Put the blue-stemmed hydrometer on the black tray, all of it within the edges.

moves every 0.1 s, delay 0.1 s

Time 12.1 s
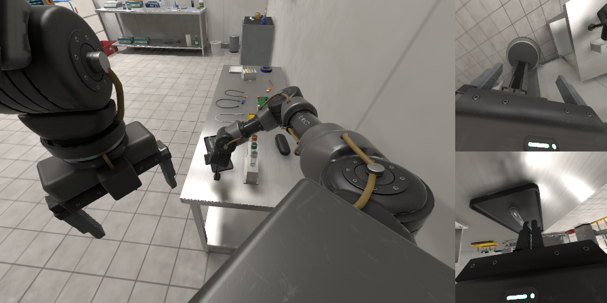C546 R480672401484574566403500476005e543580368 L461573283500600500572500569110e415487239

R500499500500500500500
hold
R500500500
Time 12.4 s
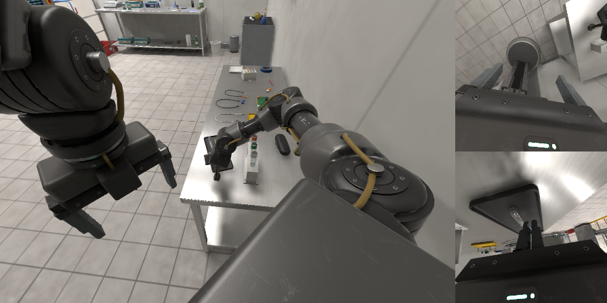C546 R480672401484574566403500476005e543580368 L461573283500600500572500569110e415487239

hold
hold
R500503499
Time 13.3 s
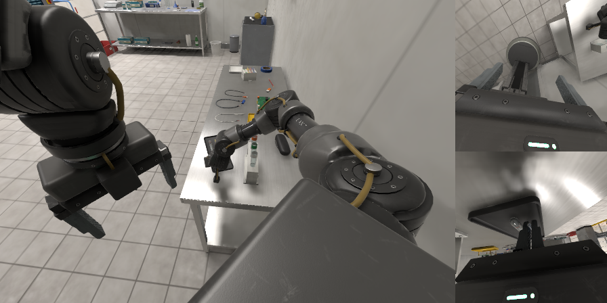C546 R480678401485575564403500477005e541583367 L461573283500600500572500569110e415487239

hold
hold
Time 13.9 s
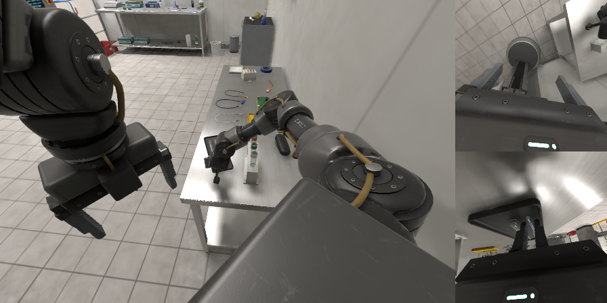C546 R480678401485575564403500477016e541583367 L461573283500600500572500569110e415487239

R500499500
R500495500
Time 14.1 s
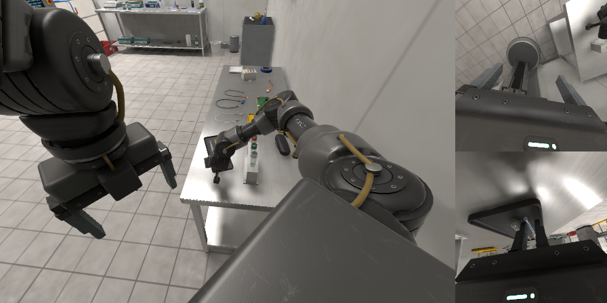C546 R480678401485576564403500477016e541582367 L461573283500600500572500569110e415487239

R500488500
R500477500
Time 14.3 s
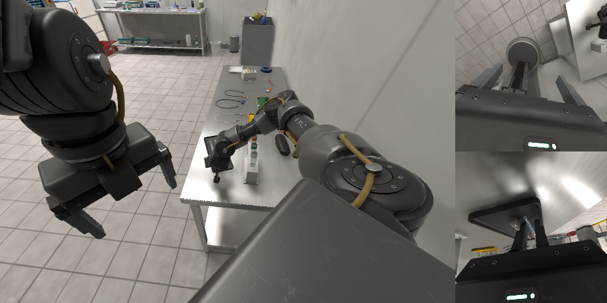C546 R480677401485576564403500477016e541582367 L461573283500600500572500569110e415487239

R500467500500500500530
R500458500
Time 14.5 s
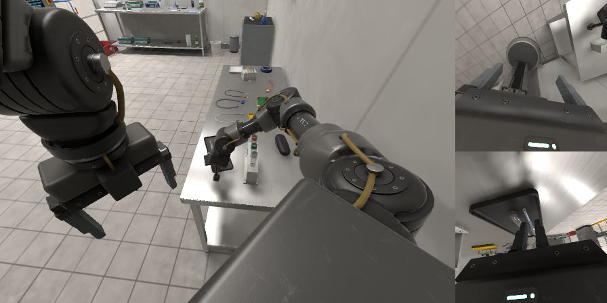C546 R480671401484576563403500477021e543579368 L461573283500600500572500569110e415487239

R499454500
R500458500e503477503
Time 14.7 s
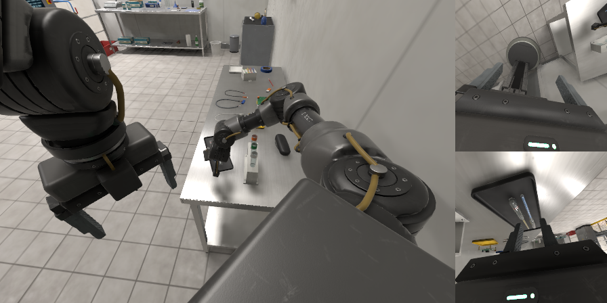C546 R480662401484576564403499476046e545574369 L461573283500600500572500569110e415487239

R500465500
R500476500
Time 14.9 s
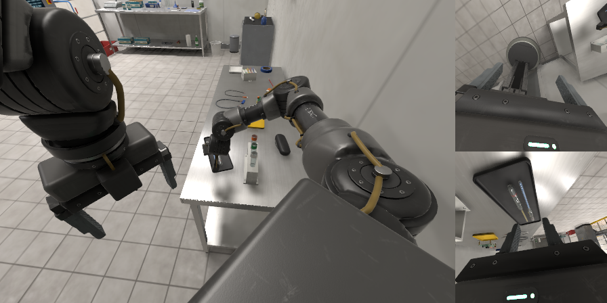C546 R480655401484576564403499476046e545570369 L461573283500600500572500569110e415487239

R500485500
R500494500
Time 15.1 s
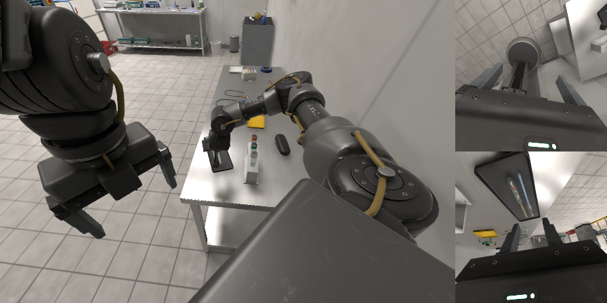C546 R480652401484576564403499477046e546569369 L461573283500600500572500569110e415487239

R500498500
hold
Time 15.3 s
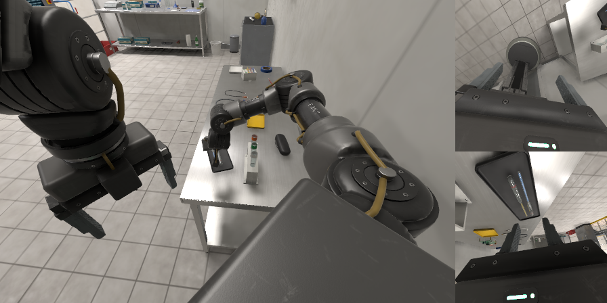C546 R480651401485576563403500477046e546568369 L461573283500600500572500569110e415487239

hold
hold
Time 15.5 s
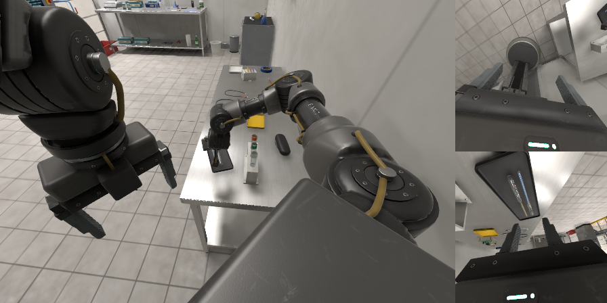C546 R480651401485576564403500477046e546568369 L461573283500600500572500569110e415487239

hold
hold
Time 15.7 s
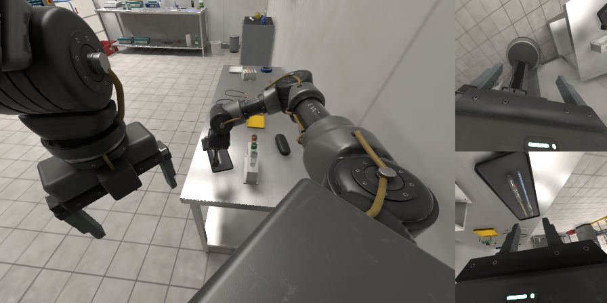C546 R480651401485576564403500477046e546568369 L461573283500600500572500569110e415487239

hold
hold
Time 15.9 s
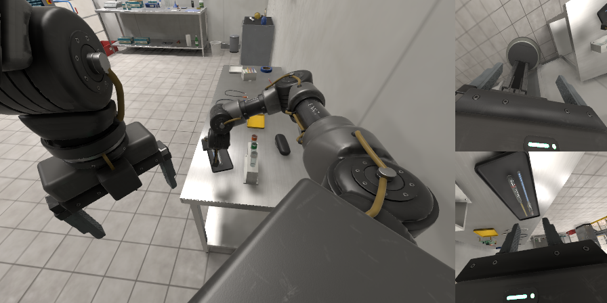C546 R480651401485576564403500477046e545568369 L461573283500600500572500569110e415487239

hold
hold
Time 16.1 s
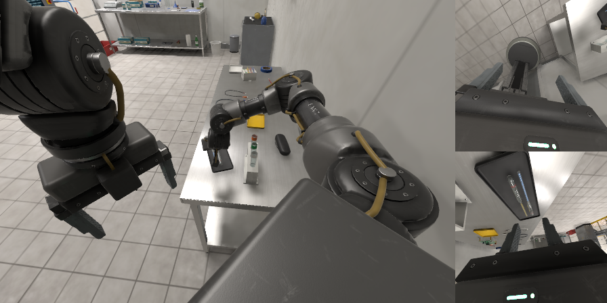C546 R480651401485576564403500477046e545568369 L461573283500600500572500569110e415487239

done
